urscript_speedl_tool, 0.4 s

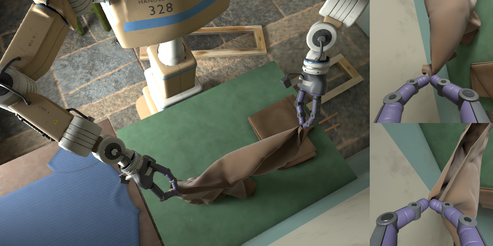R -21 748 57, 67 66 -34, 5 42 91, 0, tips 0 -12 145, 0 4 145. L 348 670 239, 5 75 -66, -17 66 73, 0, tips 0 6 147, 0 -11 148. Base. Camera 1159, 1 94 33, 100 -1 0

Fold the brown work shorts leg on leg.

speedl(in_tool([0.061, 0.126, -0.017, -0.26, 0.06, -0.06]), a=5) # right
rq_move(255) # right
set_thumb([0.000, 0.000, 0.000]) # right
set_index([0.000, 0.000, 0.000]) # right
speedl(in_tool([0.027, 0.137, -0.014, -0.26, 0.06, -0.30]), a=5) # left
rq_move(255) # left
set_thumb([0.000, -0.012, -0.008]) # left
set_index([0.000, 0.015, -0.012]) # left
set_base([0.000, 0.000, 0.000])
